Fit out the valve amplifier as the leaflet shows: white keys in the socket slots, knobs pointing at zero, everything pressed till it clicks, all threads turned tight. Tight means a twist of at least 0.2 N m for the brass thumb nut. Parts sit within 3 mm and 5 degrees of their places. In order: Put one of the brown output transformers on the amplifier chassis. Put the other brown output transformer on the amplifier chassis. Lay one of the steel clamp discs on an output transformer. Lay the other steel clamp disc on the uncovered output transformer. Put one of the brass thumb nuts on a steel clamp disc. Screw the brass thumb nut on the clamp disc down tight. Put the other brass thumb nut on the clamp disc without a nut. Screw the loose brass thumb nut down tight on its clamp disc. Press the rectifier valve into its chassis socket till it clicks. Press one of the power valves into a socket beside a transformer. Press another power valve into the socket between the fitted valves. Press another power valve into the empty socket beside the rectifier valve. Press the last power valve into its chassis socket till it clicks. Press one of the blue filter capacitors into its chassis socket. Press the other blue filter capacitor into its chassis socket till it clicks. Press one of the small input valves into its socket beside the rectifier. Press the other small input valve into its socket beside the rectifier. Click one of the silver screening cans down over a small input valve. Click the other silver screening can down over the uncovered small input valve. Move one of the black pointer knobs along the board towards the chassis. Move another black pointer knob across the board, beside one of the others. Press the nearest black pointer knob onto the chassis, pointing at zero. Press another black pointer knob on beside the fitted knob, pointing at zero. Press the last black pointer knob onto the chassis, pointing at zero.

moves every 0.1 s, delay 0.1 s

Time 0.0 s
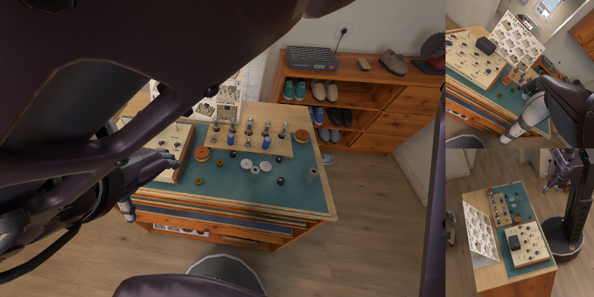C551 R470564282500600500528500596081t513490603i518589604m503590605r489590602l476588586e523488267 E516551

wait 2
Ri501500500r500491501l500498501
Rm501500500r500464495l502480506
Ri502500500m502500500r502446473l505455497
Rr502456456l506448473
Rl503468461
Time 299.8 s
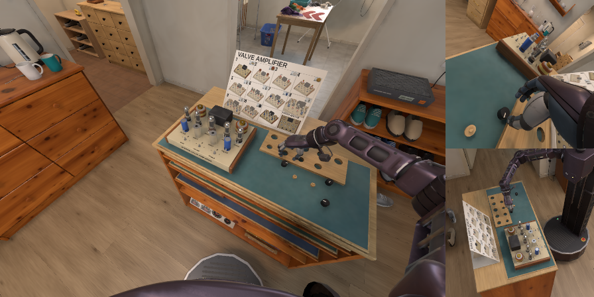C551 R566633346501600500414500550036t512515604i520564605m505564605r492534556l482533550e603571275 E505552

R501526499t501509499i500496500m500496499r500500498l500500499
R500530499t500503500i500498500m500498500r500500499l500500499
R499524500t500498500r500500501l499500500
R499514499r500500501l500500501
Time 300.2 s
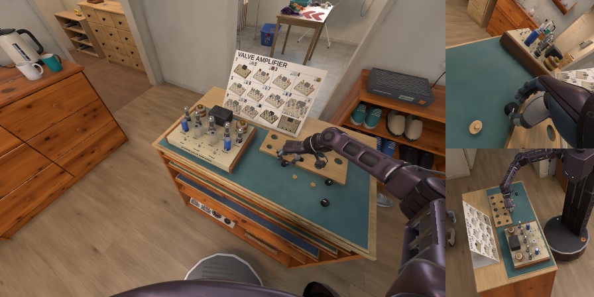C551 R566644346500600500414501550029t513520604i520561605m505561605r492534555l482533549e600577276 E505552

R499505499
Rt500499500
Rt500505500i500495500m500495500
hold
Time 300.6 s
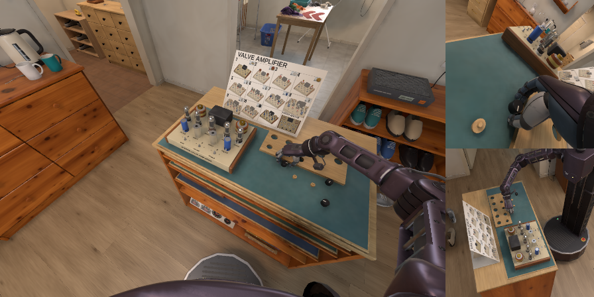C551 R566645346500600500414500550030t513518604i520561605m505561605r492534556l482533550e599578276 E505552

Ri500495500m500495500
Rt500504500i500495500m500495500
Rt500504500i500495500m500495500
Rt500499500i500495500m500495500
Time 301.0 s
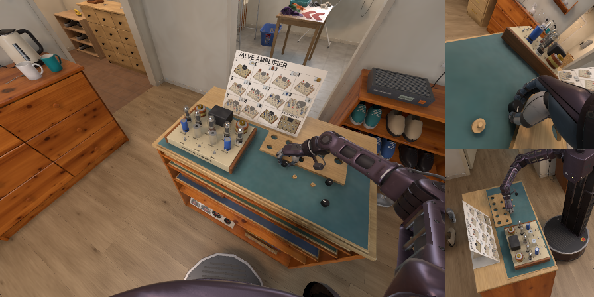C551 R566645346501600500414501550020t513522605i520555606m505555606r492534556l482533550e599578276 E505552

Rt500504499i500499499m500499499
Rt501510497i500497498m500497498r500500498l500500498
Rt501517495i499496498m500496497
Ri499494499m500494498r500500497l501500498
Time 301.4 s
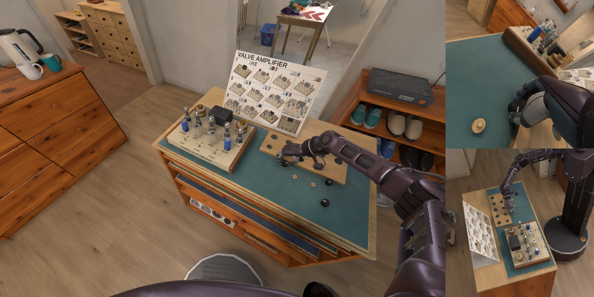C551 R566645346501600500414501550018t513523604i520554605m505554605r492534554l482533549e599578276 E505552

Rt501514496i499493498l501501498
Rm499492497r500500498
Rr500500498l500500498
Rr500500498l500500498
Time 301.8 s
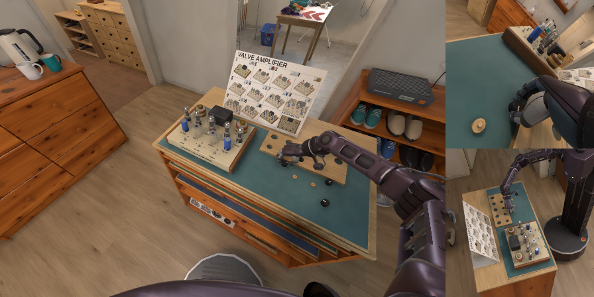C551 R566645346501600500414501551017t513524604i520554605m505554605r492534552l483534547e599578276 E505552

hold
Rr500500498l500500498
R495495500500498500500
R489488502500496500500e499493505
R477485505501494500500r500501498l500501499e495493510
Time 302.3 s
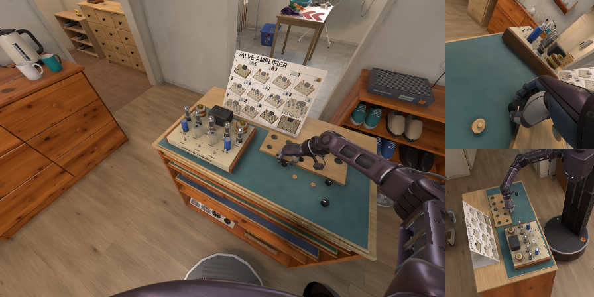C551 R565644346500600500413500549017t513524604i520554605m505554605r492533549l482533544e599577277 E505552

R463488508501490501500e487497517
R454493509501487501500
R452494511501486501500
R460498509501488500500
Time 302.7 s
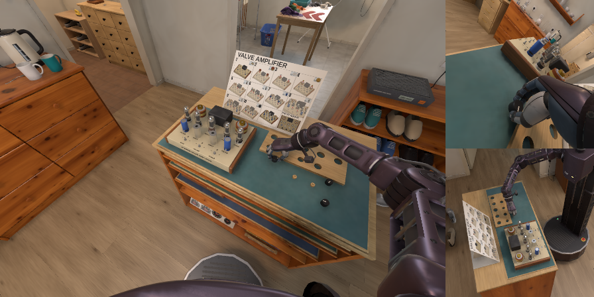C551 R550640350499600501407499536017t513524604i520554605m505554605r492534548l482534544e592577285 E505552

R473506506500492500500r499501499l500501499
R486509502500496500500
hold
R498501499
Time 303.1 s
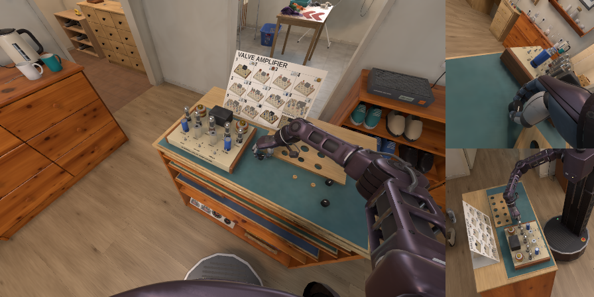C552 R541642352499600501403499526017t513524604i520554605m505554605r491535547l482535543e586579289 E505552

hold
hold
hold
R499503499500500501500
R500507499
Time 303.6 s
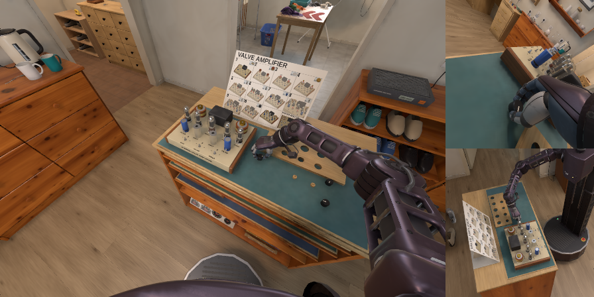C551 R541643352499600501403499526017t513524604i520554605m505554605r491535547l482535543e586579289 E505552

R500508499
R499506500t501510498i499495499m500495498r500501500
R499503500t500503499i500498499m500498499
Rt500499500i500501500m500501500r500499500
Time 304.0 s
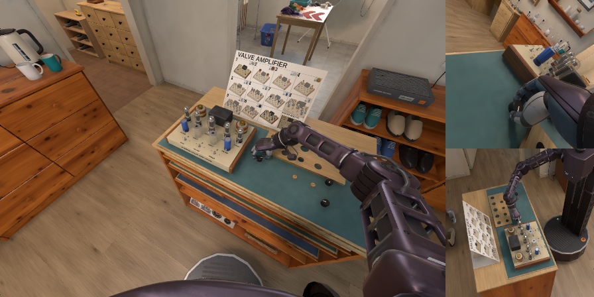C551 R541646352498600501403498526018t513524604i520554605m505554605r491536547l482535543e585581289 E505552

Rt500497500i500503500m500503500r500499500
Rt500496500i500505500m500505500
Rt500492500i500509500m500509500r500500503l500499503
Rt500494500i500507500m500507500r500499503
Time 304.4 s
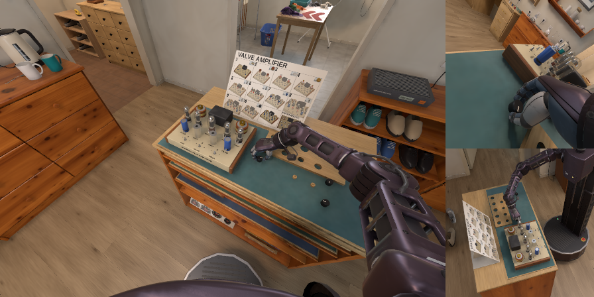C551 R541646352498600501403498526026t513520604i520558605m505558605r491535547l482535543e585581289 E505552

Rr500499506l501498505
Rl500500503
Rr500500502
Rr500500502l500500501
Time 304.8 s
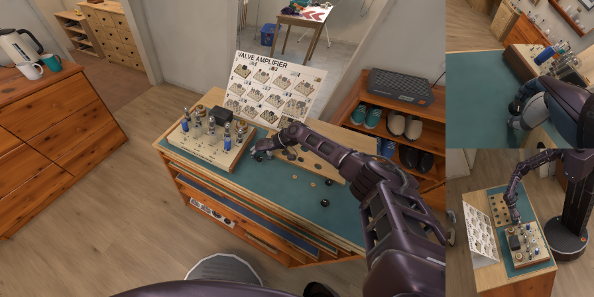C551 R541646352498600501403498526036t513515604i520564605m505564605r491534553l481534548e585581289 E505552

hold
Rr500500502
Rl500500501
R500493499r500500501
R500480498
R509473495502501500500
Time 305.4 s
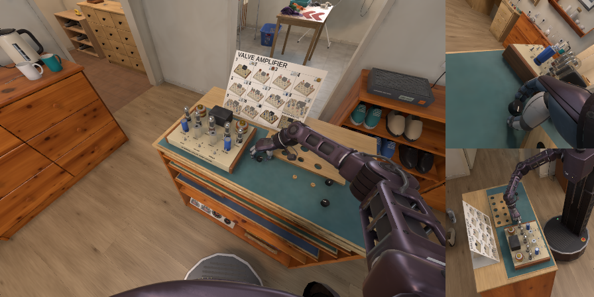C552 R541644352498600501403498526037t513515604i520564605m505564605r492534555l481534549e586580289 E505552

R523474488504503499500l501499501e530482482
R536482481506505498500e537483471
R543490478507506497500e536487465
R546497477507506497500e532491463
